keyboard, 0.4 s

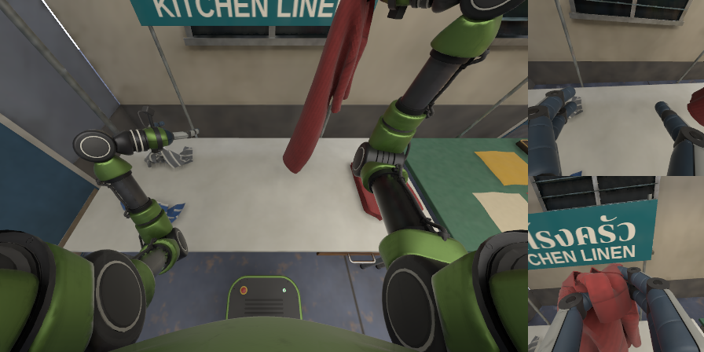R 252 79 571, -2 16 99, 100 0 2, 0, tips 0 -7 145, 12 6 147, -12 8 148. L -296 408 481, 15 47 87, 99 0 -17, 111, tips 0 65 145, 12 -63 146, -12 -63 147. Base. Head 0 55. Camera 1643, 0 82 57, 100 0 0

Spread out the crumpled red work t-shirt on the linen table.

R> d54 f41 s6 k2 e4 L> d1
